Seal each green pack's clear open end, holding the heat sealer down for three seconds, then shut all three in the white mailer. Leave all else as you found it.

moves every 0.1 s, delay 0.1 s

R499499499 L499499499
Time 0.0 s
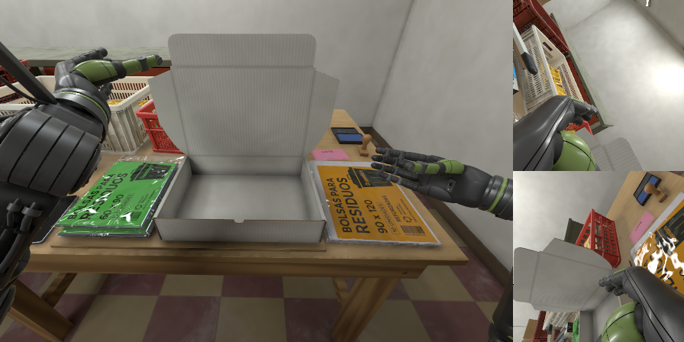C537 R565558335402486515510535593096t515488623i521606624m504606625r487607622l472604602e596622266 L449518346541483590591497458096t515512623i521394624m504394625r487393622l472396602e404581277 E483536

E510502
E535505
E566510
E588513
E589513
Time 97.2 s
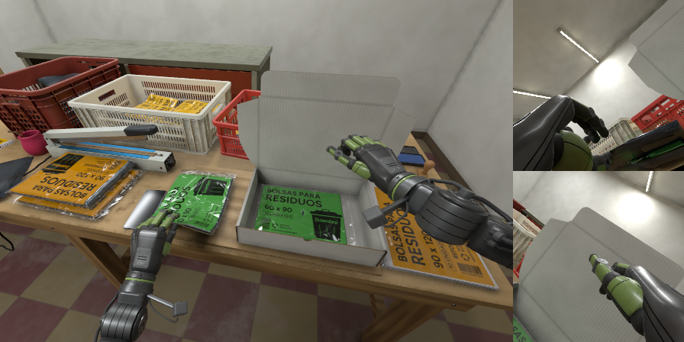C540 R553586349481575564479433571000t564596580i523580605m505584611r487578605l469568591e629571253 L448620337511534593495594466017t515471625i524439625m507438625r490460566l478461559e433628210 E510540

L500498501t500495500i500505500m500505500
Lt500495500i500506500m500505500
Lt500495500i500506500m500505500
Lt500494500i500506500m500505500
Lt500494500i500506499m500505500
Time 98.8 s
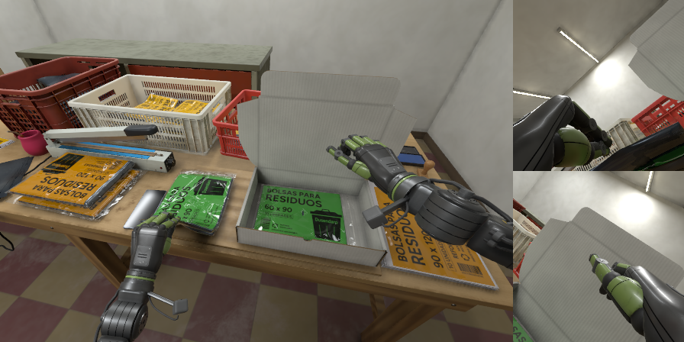C540 R553586349481575564479433571000t564596580i523580605m505584611r487578605l469568591e628571253 L448619337511534593495594466000t514459626i523453624m507451626r490460562l479460556e433628211 E510540

Lr500500497l500500498
Ll500500498
Lr500499498l500499498
Lr500499498
Ll500499499
Lr499499499l500499499
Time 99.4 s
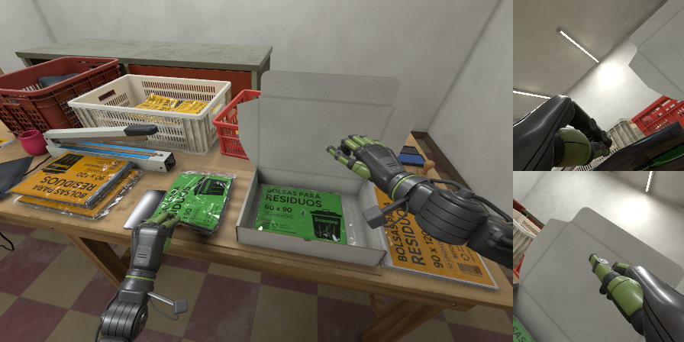C540 R553586349481575564479433571000t564596580i523580605m505584611r487578605l469568591e628571253 L448619337511534593496594466000t514459626i523454624m507451626r491459557l479459552e433628211 E510540

Lr499499499
Lr499499499
Lr500498499
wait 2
L499500499
L499500497
L498499494
L498499492
L498499491
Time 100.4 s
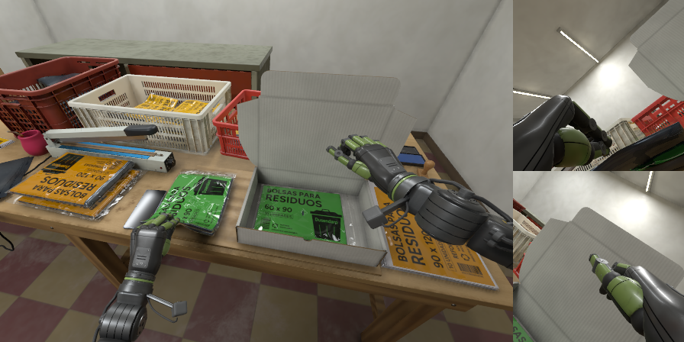C540 R553586349481575564479433571000t564596580i523580605m505584611r487578605l469568591e628571253 L447619336511534593495594466000t514459626i523454624m507451626r490457556l478458551e432628209 E510540

L497498490
L497499490
L498499491
L498499494500499499500
L499499496t501498499i500496501m499498499r500502503l501501503
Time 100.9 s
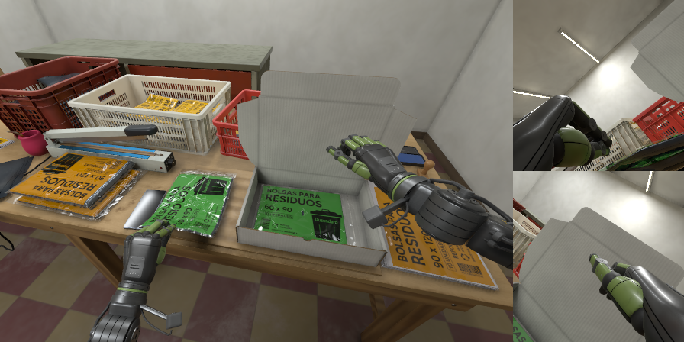C540 R553586349481575564479433571000t564596580i523580605m505584611r487578605l469568591e629571253 L446619331511534593496594466000t514459626i523453624m507451626r490457556l478458551e432625204 E510540

L499500498500500500500t501499498i501496501r500502506l501502505
Li501496501r500502507l501502506
Lr500501506l500501505
Lt502495498i501498500m500501499
Lt502494498r500500501l500500501
